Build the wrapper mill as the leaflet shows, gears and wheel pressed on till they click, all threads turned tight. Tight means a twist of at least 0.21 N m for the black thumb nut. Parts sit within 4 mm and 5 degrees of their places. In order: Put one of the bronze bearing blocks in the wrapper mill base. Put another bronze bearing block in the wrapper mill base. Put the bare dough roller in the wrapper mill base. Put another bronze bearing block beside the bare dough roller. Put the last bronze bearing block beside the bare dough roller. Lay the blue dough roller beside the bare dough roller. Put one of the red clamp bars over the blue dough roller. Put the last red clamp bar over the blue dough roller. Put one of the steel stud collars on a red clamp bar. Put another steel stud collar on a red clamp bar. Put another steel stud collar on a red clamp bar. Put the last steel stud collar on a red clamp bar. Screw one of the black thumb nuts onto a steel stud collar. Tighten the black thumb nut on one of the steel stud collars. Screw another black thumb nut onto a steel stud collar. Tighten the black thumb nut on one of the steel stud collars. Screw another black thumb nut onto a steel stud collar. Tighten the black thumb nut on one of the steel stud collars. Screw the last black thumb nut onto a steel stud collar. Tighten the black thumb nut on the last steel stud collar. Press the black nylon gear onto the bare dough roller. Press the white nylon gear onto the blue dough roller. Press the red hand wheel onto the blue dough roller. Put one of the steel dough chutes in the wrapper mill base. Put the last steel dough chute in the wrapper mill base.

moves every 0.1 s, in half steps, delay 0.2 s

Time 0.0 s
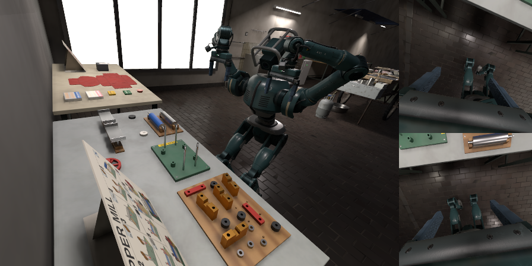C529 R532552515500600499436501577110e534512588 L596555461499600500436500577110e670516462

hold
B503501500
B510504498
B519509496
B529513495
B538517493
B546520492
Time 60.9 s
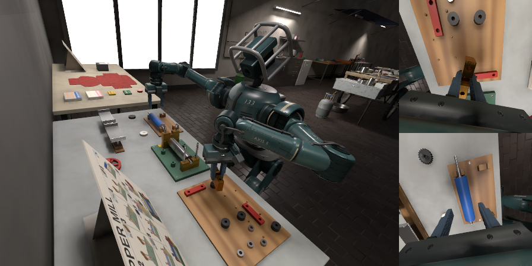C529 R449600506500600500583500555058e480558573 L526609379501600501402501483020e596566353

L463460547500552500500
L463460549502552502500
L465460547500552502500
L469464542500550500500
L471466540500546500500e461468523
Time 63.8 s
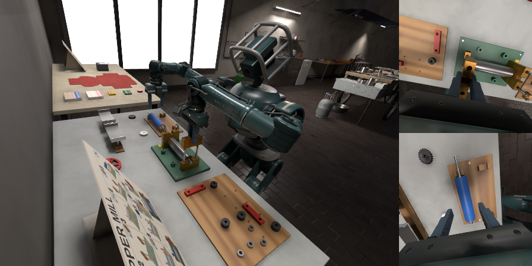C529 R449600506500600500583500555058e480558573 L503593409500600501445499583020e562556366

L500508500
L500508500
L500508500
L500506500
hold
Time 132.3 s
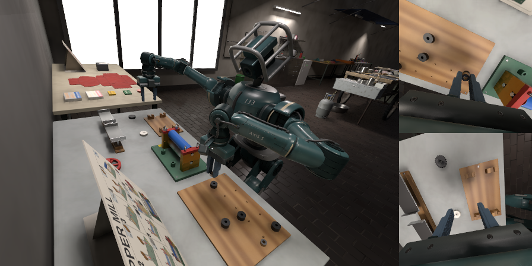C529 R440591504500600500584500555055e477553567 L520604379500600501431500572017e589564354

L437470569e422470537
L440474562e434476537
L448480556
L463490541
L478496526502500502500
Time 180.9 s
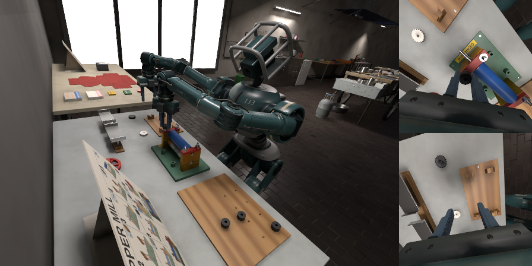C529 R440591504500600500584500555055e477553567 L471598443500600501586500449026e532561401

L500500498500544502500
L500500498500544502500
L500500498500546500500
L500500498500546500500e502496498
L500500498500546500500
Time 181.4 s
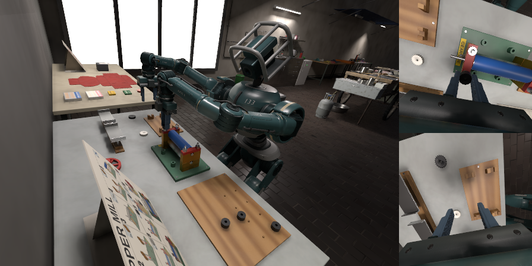C529 R440591504500600500584500555055e477553567 L471598443499600500555501416026e531562401

L500500498500546500500
L500500500500544500500
L500500500500534500500
L500500500500524500500
L500500500500518500500
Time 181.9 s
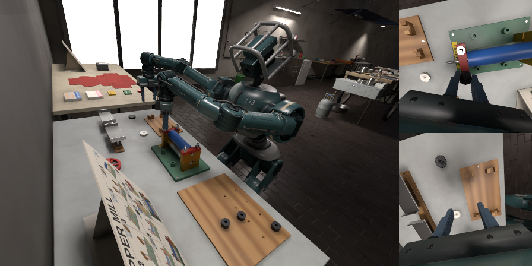C529 R440591504500600500584500555055e477552567 L471598443499600500517500401026e531562401

L500500500500494500500
hold
hold
hold
hold
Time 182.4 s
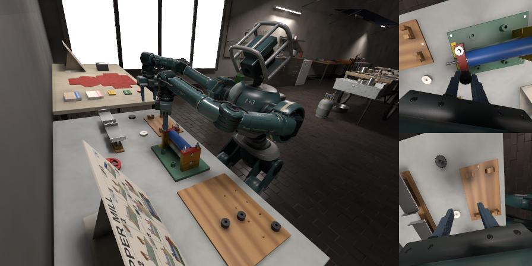C529 R440591504500600500584500555055e477552567 L471598443499600500514500401026e531562401

L500500500500498500512
hold
L500500500500500500500
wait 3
L500480500e502478504
L502460496500498500500e506462504
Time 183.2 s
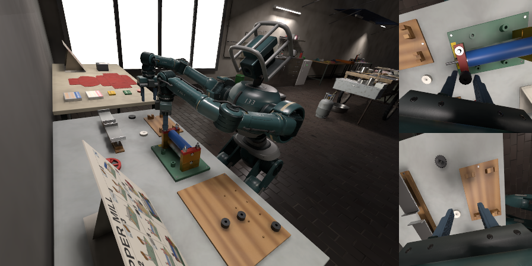C529 R440591504500600500584500555055e477552567 L471598443499600500514500401038e531562401

L511464483500490500500e513468487
L522482464500476500500e521484462
L536494441500462500500e532494438
L547500423500450500500e549486420
L554506414500442498500e558486418
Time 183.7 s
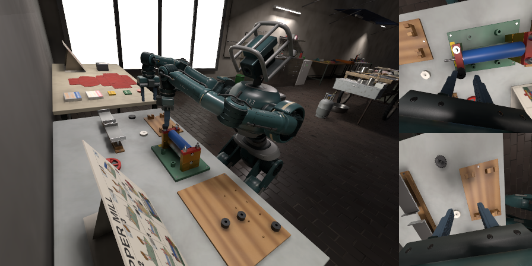C529 R440591504500600500584500555055e477552567 L474592439499600500523500403038e534556397

L556506412500440498500e563496421
L554506412500442498500e565504427
L554504412500442500500e568504433
L554504412500440500500e570504439
L554506412500442498500e569506447
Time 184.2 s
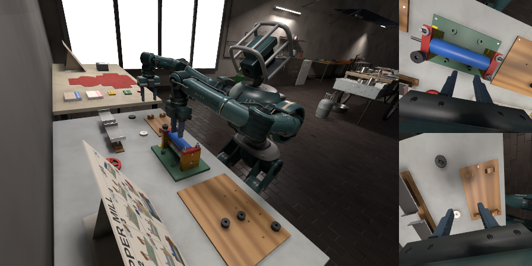C529 R440591504500600500584500555055e477553567 L488593416499600500569501427038e550554376

L552514414500444498500e573510451
L550522418500446498500e571514457
L550528418500446498500e570516463
L550534418498446500500
L552536416498446500500
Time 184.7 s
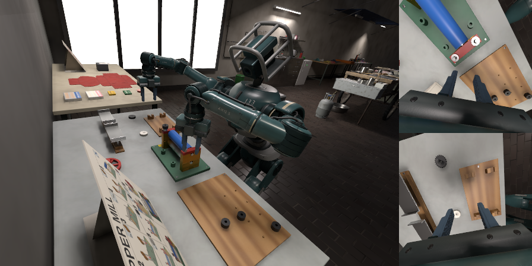C529 R440591504500600500584500555055e477552567 L503596392500600501597501475038e570557361

L552536418500446498500
L550536418500446498500
L550536418500446500500
L550536418498446500500e564512492
L551536420498448498500
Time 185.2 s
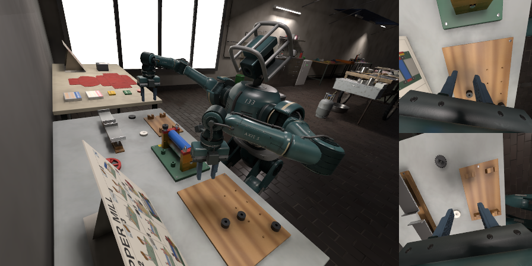C529 R440591504500600500584500555055e477553567 L518606369500600500596500527038e590563354

L545530427500452500500
L540528435500458500500
L529522452498468500500
L516514473498482500500
L507504487500492500500
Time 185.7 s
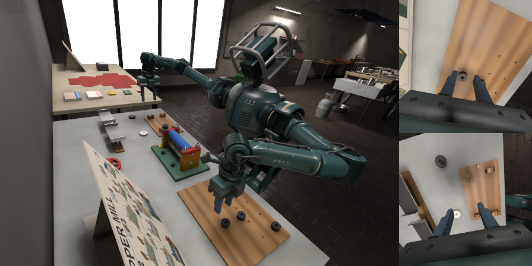C529 R440591504500600500584500555055e477553567 L531615348500600500573500568038e605568352

L502500496
hold
L500500500
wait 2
L500514502
L500528502500500498500
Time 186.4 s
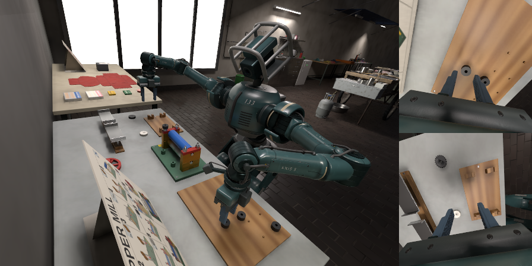C529 R440591504500600500584500555055e477553567 L533617345500600500567500574038e607569352

L502536502
L500534502
L500526502
L500520500
hold
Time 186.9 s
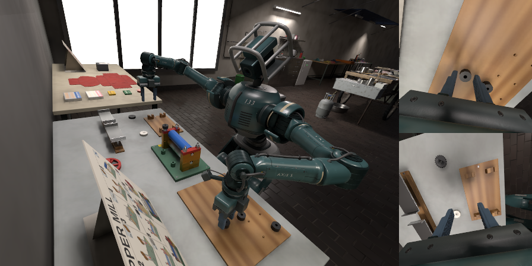C529 R440591504500600500584500555055e477553567 L533625345501600500567499574038e607571352

hold
L500500500500500500462
hold
hold
hold
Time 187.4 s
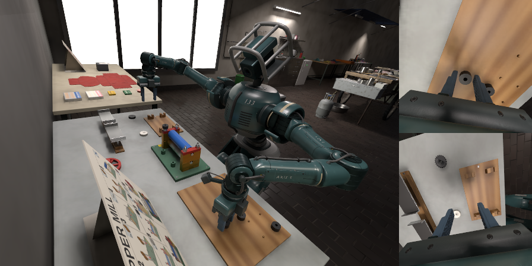C529 R440591504500600500584500555055e477553567 L533626345501600500567500574032e607572352

hold
hold
L500478502
L497460508500498500500e496484500
L488458527498482500500e492480501
L477464548498466500500e478484500
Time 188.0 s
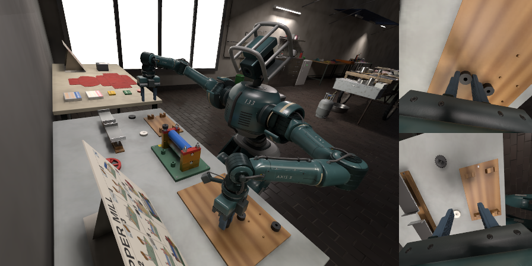C529 R440591504500600500584500555055e477553567 L533625345501600500567499574027e607571352

L469468568500452500500e466486500
L461468581500444502500e456478503
L460466587500440502500
L460464587500440500500
L460466587502440500500
